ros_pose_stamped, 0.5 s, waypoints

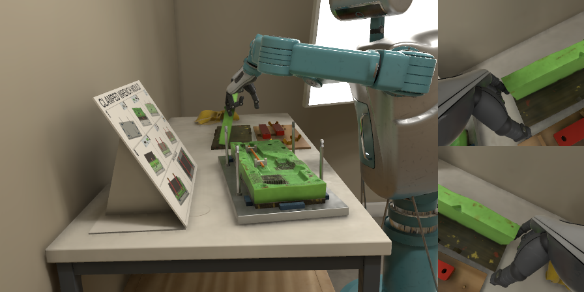R 558 -481 940, -22 31 -92, 98 3 -22, 53, tips 15 0 125, 14 93 125, 7 44 74. L 532 -114 939, -16 -34 -93, -97 -13 22, 53, tips 15 -1 124, 11 -94 125, 6 -44 74. Base. Camera 422 1206 1136, 15 -96 -24, -99 -14 -5
right_pose: {position: {x: 0.5581, y: -0.4808, z: 0.9396}, orientation: {x: -0.694, y: -0.694, z: -0.035, w: 0.191}}
right_gripper: {position: 0.0532}
right_thumb: {thumb_x: 0.0151, thumb_y: 0.0003, thumb_z: 0.1246}
right_index: {index_x: 0.0142, index_y: 0.0932, index_z: 0.1249}
right_middle: {middle_x: 0.0066, middle_y: 0.0437, middle_z: 0.0743}
left_pose: {position: {x: 0.5319, y: -0.1139, z: 0.9385}, orientation: {x: 0.751, y: -0.631, z: 0.048, w: 0.186}}
left_gripper: {position: 0.0530}
left_thumb: {thumb_x: 0.0149, thumb_y: -0.0008, thumb_z: 0.1243}
left_index: {index_x: 0.0115, index_y: -0.0938, index_z: 0.1246}
left_middle: {middle_x: 0.0063, middle_y: -0.0437, middle_z: 0.0740}
base: {forward: 0.0000, left: 0.0000, turn_left: 0.000}

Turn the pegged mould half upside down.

right_pose: {position: {x: 0.5063, y: -0.4759, z: 0.9698}, orientation: {x: -0.677, y: -0.702, z: -0.016, w: 0.220}}
right_gripper: {position: 0.0497}
right_thumb: {thumb_x: 0.0152, thumb_y: 0.0004, thumb_z: 0.1246}
right_index: {index_x: 0.0266, index_y: 0.0854, index_z: 0.1267}
right_middle: {middle_x: 0.0066, middle_y: 0.0437, middle_z: 0.0736}
left_pose: {position: {x: 0.4778, y: -0.1275, z: 0.9712}, orientation: {x: 0.735, y: -0.642, z: 0.034, w: 0.218}}
left_gripper: {position: 0.0388}
left_thumb: {thumb_x: 0.0149, thumb_y: -0.0016, thumb_z: 0.1243}
left_index: {index_x: 0.0255, index_y: -0.0857, index_z: 0.1267}
left_middle: {middle_x: 0.0062, middle_y: -0.0436, middle_z: 0.0739}
base: {forward: -0.0001, left: 0.0001, turn_left: 0.000}
